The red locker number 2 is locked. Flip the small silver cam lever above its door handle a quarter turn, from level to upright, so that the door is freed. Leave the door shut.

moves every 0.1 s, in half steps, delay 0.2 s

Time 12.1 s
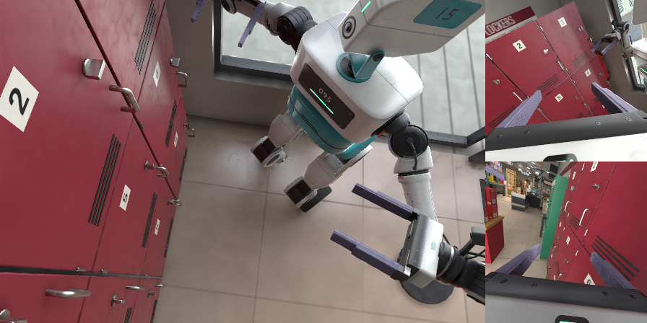C570 R499680406457523413410485541128e515733492 L562659283417515553555538574128e641718263

hold
L487496507496500502500
L468490517489498505483
L442480530483498510500
L419472542478496514482
L407468546474496515500
L406466548472496515484
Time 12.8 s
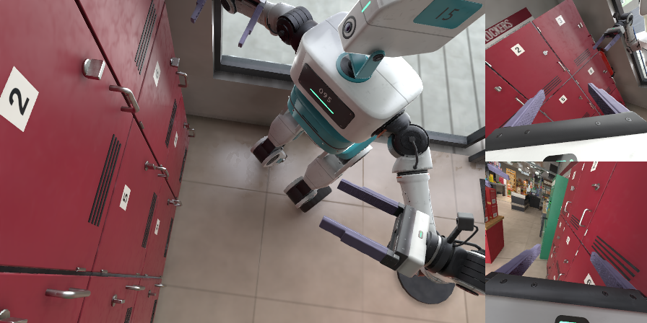C570 R499680406457523413410485541128e515733492 L553656288416516551552548571101e636716262

L406466550472494517500
L406466550474494517484
L406466550474494517500
L406466550474492517483
L408466550474492517500
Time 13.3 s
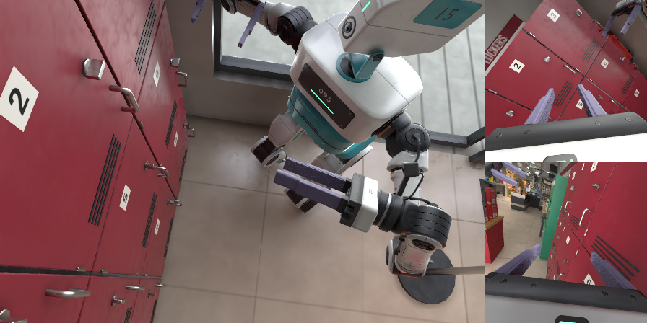C570 R499680406457523413410485541128e515733492 L527647302411517543541571557061e616706262

L408466552472492515500
L406466552472492515500
L406466552474492517500
L408468552474490517500e435464543
L408468552474490517500e434466549
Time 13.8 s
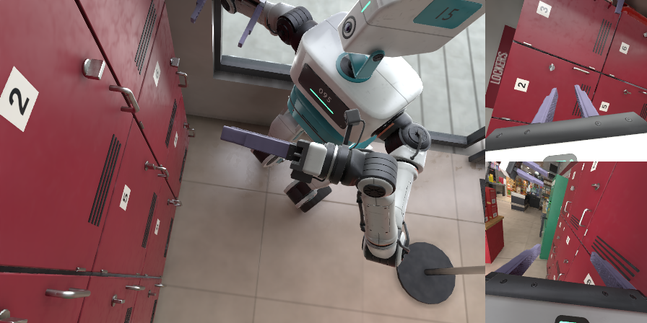C570 R499680406457523413410485541128e515733492 L501637316407514533526589538044e597693269

L406468552472490517500
L406470550472488517500
L413474545474488517500
L422478538476490516500
L435484525483492512500
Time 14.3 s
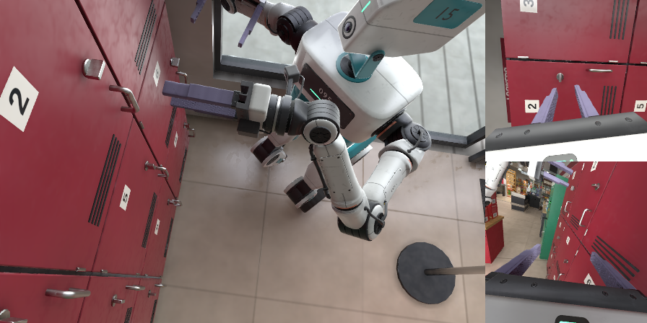C570 R499680406457523413410485541128e515733492 L476629331403507522510598514044e580682283

L450490517487492511500
L467494509491494507500
L481498504496498504500
hold
L498500500
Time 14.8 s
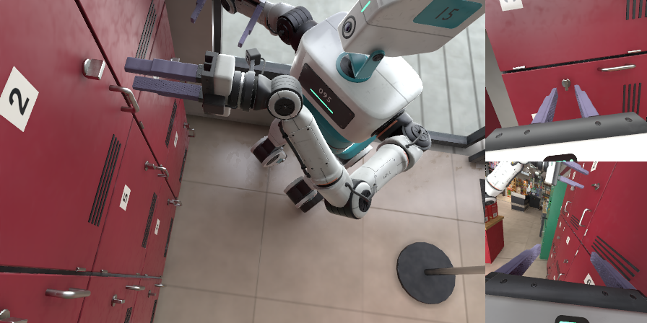C570 R499680406457523413410485541128e515733492 L462626336401501515501600500044e573677294

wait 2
L498500502
L482502502
L463502504500500500492
L451502507
L449502509500500502484
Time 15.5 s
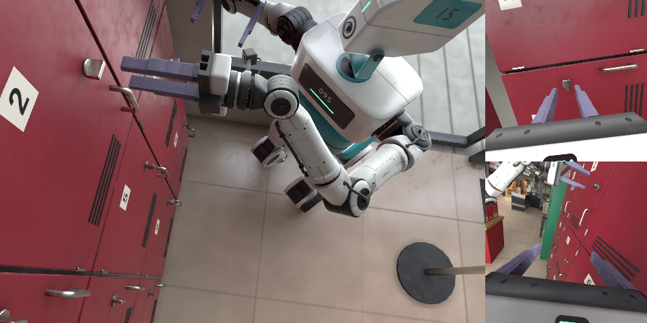C570 R499680406457523413410485541128e515733492 L459626336401500515500600500044e571677295

L457500507
L469500505
L484500502
L492500501
hold
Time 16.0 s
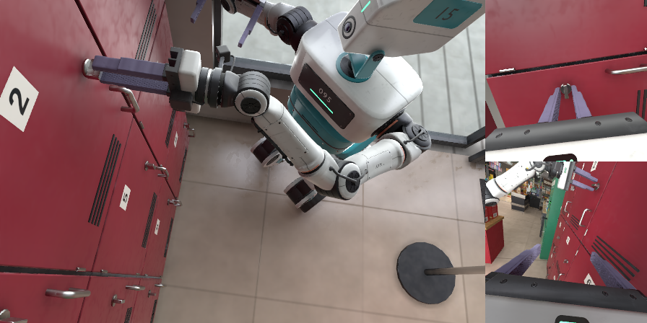C570 R499680406457523413410485541128e515733492 L447626338401500515500600500028e567675305

hold
L500498498500498500472
hold
hold
hold
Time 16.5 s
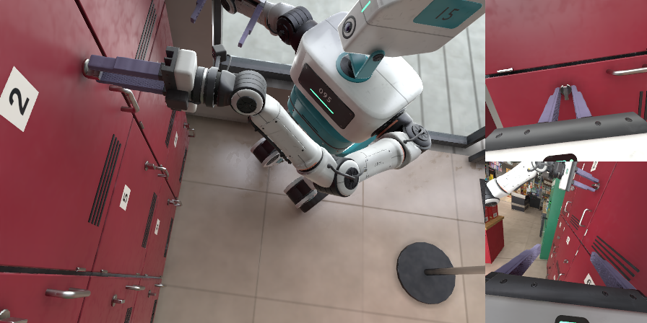C570 R499680406457523413410485541128e515733492 L446626338401500514500600500028e566675306

hold
hold
hold
hold
L500500500479500504500
L500500500455500507500
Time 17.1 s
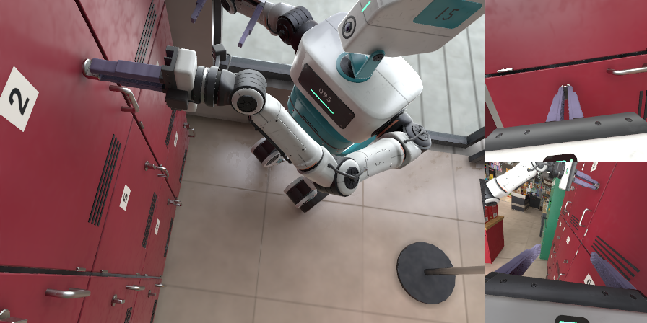C570 R499680406457523413410485541128e515733492 L446626338401500514500600500010e566674306

L500500502428500510500
L500500502408500514500
L500500502398500515500
L500500502396500517500
L500500502398500517500
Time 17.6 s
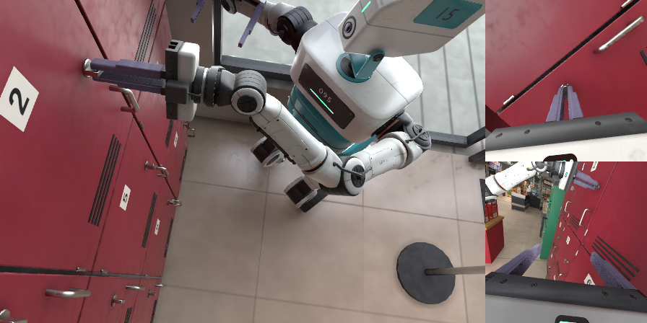C570 R499680406457523413410485541128e515733492 L446626338401500515491581443010e568671305

L500500502404500516500
L500500502420500514500
L500500502441500510500
L498500502467500505500
hold
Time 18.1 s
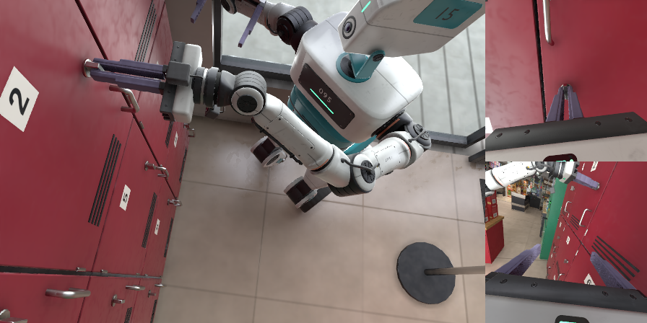C570 R499680406457523413410485541128e515733492 L446626338401500515485508401010e571667304

hold
hold
L500500502498500500516
hold
hold
hold
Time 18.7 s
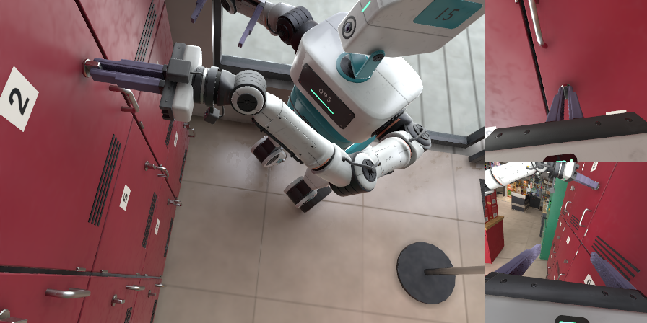C570 R499680406457523413410485541128e515733492 L446626338401500514486500401010e572666304

hold
hold
L508502497500500500529e501508490
L523502494
L543500493502500500523
L568498489
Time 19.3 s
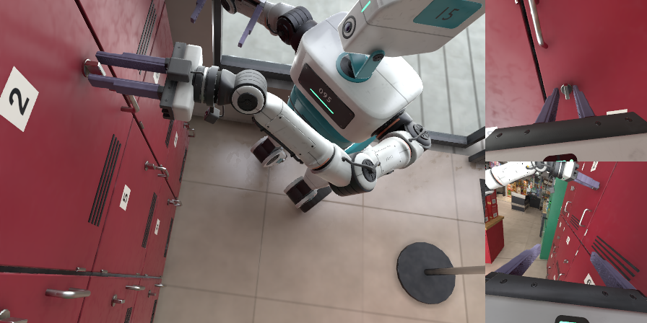C570 R499680406457523413410485541128e515733492 L447626339401500515485499401046e572667303

L582500489
L586500487
L574502490
L551500493
L526500497
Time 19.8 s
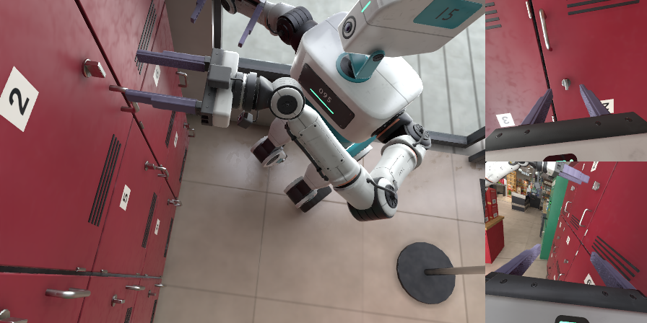C570 R499680406457523413410485541128e515733492 L465626336401499514486500401069e583667289

hold
hold
L500500500
hold
hold
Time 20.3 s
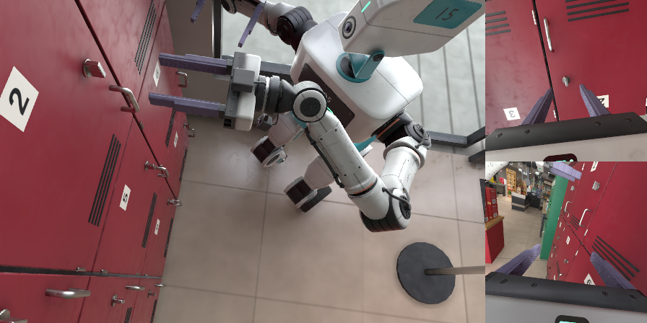C570 R499680406457523413410485541128e515733492 L472626335401500514486500401069e587668284

hold
hold
hold
hold
hold
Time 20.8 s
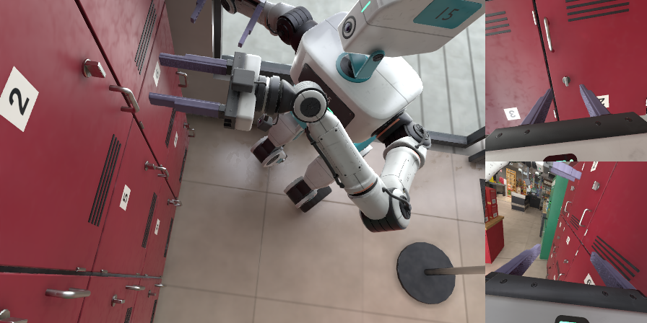C570 R499680406457523413410485541128e515733492 L473626335401500515485500401069e587668284

done
